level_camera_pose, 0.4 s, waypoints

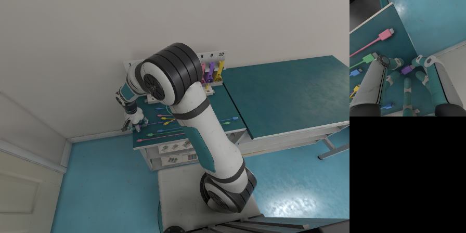R -215 735 435, 0 100 -1, -34 1 94, 41, tips 0 -29 147, 27 -9 147, 17 23 147, -17 23 147, -27 -9 147. Base. Head -10 56. Camera 756, 0 83 56, 100 0 0
R446684359500600499466501594041t500500500i500500500m500500500r500500500l500500500 B500500500 E500500

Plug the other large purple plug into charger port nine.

R446686359500600499466501594029t500507500i495502500m497496500r503495500l505502500 B500499500
